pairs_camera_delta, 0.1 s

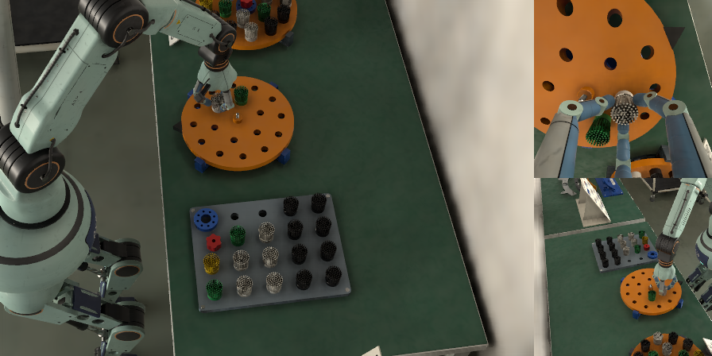R -123 -197 1974, -2 52 85, -56 -71 42, 32, tips 0 -22 146, 22 12 146, -22 13 146. Base. Camera 1649, 3 -53 -85

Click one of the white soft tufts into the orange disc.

position x=+1 y=-10 z=-17 rotation rx=+0.0 ry=+0.0 rz=-0.1 grip=+15 thumb thumb_x=+0 thumb_y=-10 thumb_z=+0 index index_x=+7 index_y=+5 index_z=+0 middle middle_x=-8 middle_y=+4 middle_z=+0 | base forward=+0 left=+0 turn_left=+0.0
